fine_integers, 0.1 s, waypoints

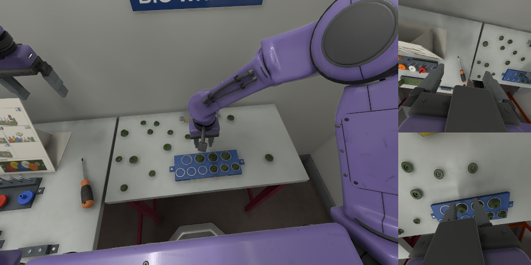R 444 -55 70, 1 0 -100, 1 -100 0, 40. L 521 386 292, 0 0 -100, 0 -100 0, 94. Base. Head -6 57. Camera 119 -7 637, 55 -6 -83, -10 -99 0
44361,-5499,7021,-31396,-187,-179,3995,52068,38619,29214,31412,0,18,9400,0,0,0,-1002,9881

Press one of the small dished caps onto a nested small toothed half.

50579,-8359,5429,-31417,1,-1,3995,52086,38696,29208,31416,-1,1,9400,46,0,-6,-1014,9879
